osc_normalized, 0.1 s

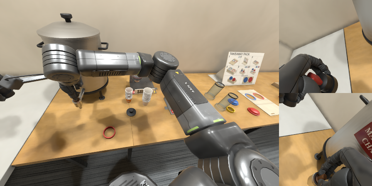R 533 30 178, 0 0 -100, 99 16 0, 5, tips 16 34 124, 24 55 125, 6 54 125, -10 40 63, -21 40 56. L 614 237 213, 0 0 -100, -100 -7 0, 36, tips 13 -21 124, 25 -71 125, 6 -71 125, -10 -43 56, -22 -41 51. Head -32 36. Camera 157 -44 499, 58 -43 -70, -51 -85 9

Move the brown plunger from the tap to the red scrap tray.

[-0.001, 0.002, 0.107, -0.003, 0.000, -0.007, 1.00, 0.000, 0.000, 0.000, 0.000, 0.000, 0.000, 0.000, 0.000, 0.000, 0.000, 0.000, -0.011, 0.000, 0.000, 0.000, 0.000, 0.000, 0.000, 0.000, 0.000, 0.000, 0.57, 0.000, 0.000, 0.000, 0.000, 0.000, 0.000, 0.000, 0.000, 0.000, 0.000, 0.000, 0.000, 0.000, 0.000, 0.000, 0.000, 0.000]
